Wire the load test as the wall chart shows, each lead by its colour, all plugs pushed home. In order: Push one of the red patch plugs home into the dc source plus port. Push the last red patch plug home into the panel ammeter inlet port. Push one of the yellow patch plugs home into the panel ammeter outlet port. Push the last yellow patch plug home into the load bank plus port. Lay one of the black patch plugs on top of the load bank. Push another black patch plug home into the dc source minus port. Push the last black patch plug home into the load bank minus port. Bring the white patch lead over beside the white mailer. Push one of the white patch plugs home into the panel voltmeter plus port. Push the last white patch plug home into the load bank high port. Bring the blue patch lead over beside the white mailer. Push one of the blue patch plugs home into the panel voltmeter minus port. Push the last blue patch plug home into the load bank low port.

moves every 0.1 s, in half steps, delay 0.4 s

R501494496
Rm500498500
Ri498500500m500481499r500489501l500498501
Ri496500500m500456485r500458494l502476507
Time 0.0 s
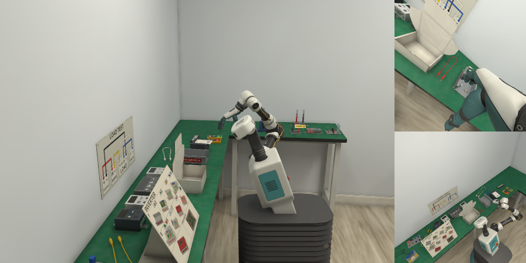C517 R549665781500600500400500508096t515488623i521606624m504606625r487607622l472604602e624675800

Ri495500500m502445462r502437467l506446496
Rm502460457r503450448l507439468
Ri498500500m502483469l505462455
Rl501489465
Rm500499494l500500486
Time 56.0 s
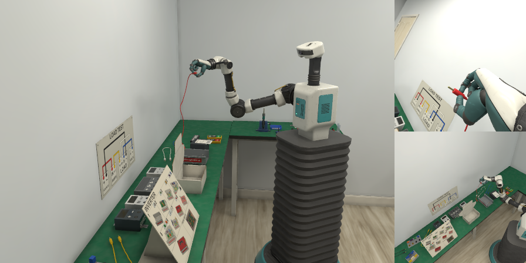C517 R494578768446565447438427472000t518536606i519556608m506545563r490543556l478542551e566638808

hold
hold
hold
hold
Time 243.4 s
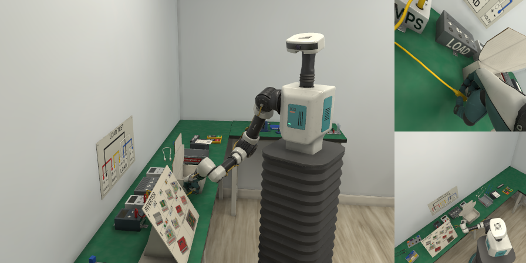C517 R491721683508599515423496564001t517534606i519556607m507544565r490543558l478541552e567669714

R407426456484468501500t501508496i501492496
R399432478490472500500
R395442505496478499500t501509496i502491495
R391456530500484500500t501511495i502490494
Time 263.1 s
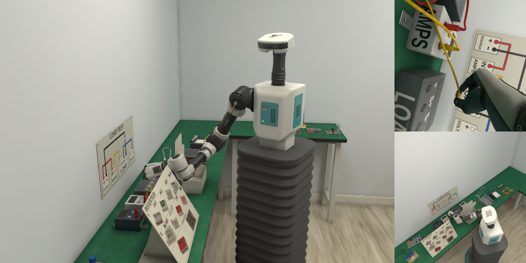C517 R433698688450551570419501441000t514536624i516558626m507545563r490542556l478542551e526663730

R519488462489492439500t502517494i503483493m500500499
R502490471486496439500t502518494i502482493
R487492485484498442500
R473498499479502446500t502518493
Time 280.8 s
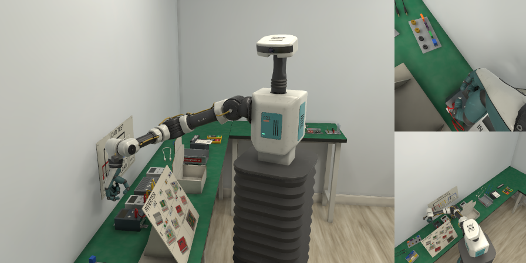C517 R417686602555583496419552474011t517529607i517566608m506544574r490540566l479539560e473627669

B517507507
B509504504
B504501502
B506501503
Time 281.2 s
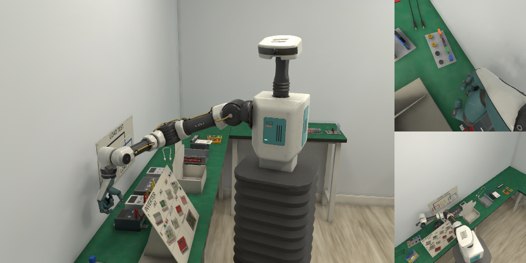C517 R417687577555583499420553471011t517529607i517566608m506544574r490540566l479539560e469627646

B513502505
B521504508
B528505512
B535506515
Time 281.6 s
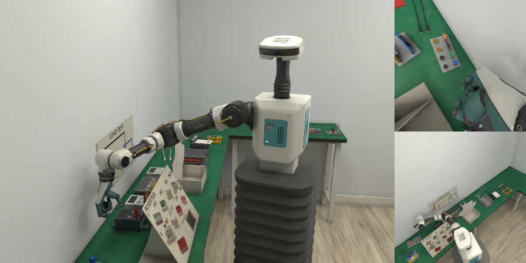C517 R417686572555583499421552469011t517529607i517566608m506544574r490540566l479539560e468626639

B540507516
B544508518
B546509519
B547509520
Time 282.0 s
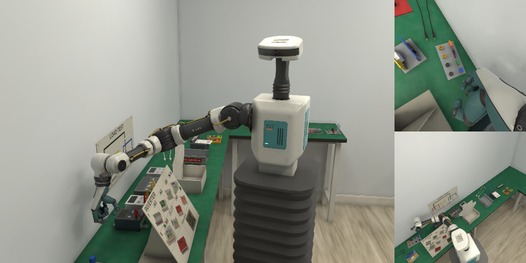C517 R415686558555583501421552467011t517529607i517566608m506544574r490540566l479539560e465628627

B549509520
B549510521
B547509520
B544508518
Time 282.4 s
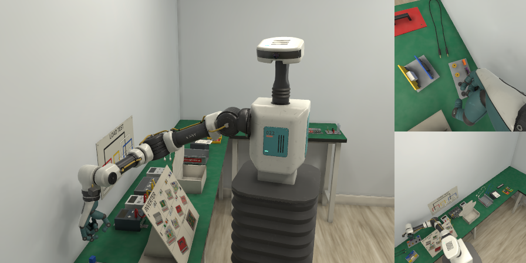C517 R413687529555583504423553463011t517529607i517566608m506544574r490540566l479539560e459627603

B541507517
B536507515
B529506512
B523504510
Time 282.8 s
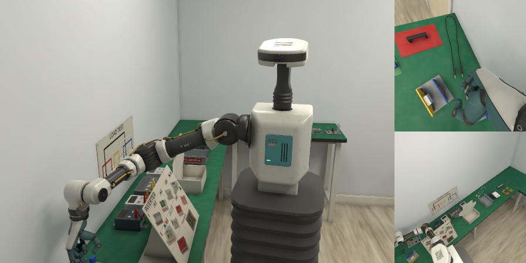C517 R412687498555583507426553458011t517529607i517566608m506544574r490540566l479539560e454627574

B517503508
B510502504
hold
hold
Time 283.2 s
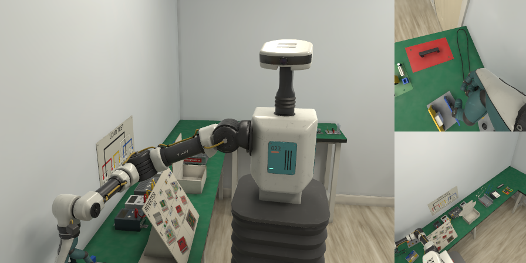C517 R413687476555583510428553455011t517529607i517566608m506544574r490540566l479539560e451627553

hold
hold
hold
hold
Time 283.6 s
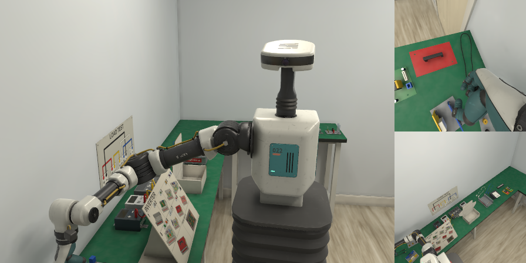C517 R413687471554583510428553455011t517529607i517566608m506544574r490540566l479539560e450626546

hold
hold
hold
R482498504508512503500
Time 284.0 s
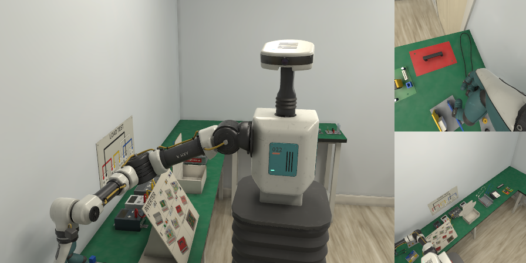C517 R413687472555583510428552454011t517529607i517566608m506544574r490540566l479539560e450627546

R462500504515526507500
R450508502521538511500
R452516503526544515500
R464530505530546520500
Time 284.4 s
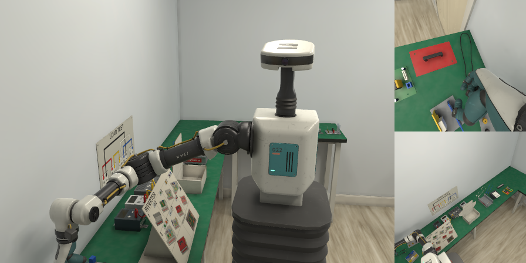C517 R413687472554583510428552455011t517529607i517566608m506544574r490540566l479539560e450627546

R477540507530544526500
R491552515528540532500
R499564524528540536500
R509574537525538540500
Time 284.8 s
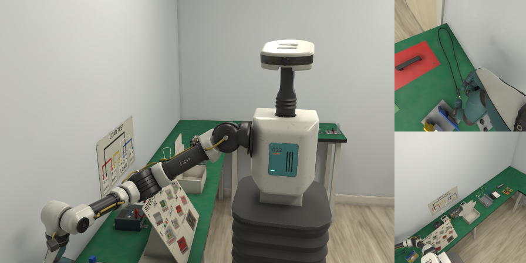C517 R402689472550586509415551485011t517529607i517566608m506544574r490540566l479539560e455637534

R517578551523536543500
R521576564515530542500
R524568574508526539500
R522554573501520531500
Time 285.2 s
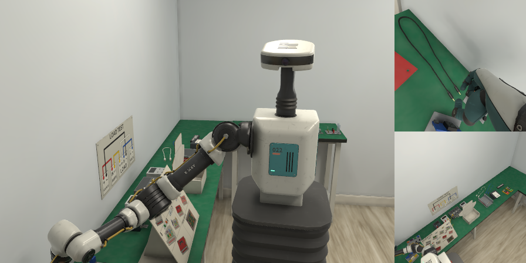C517 R399701476533593514407530519011t517529607i517566608m506544574r490540566l479539560e463647523

R519536557499514522500
R511518531
R504504511500502503500
R503498500
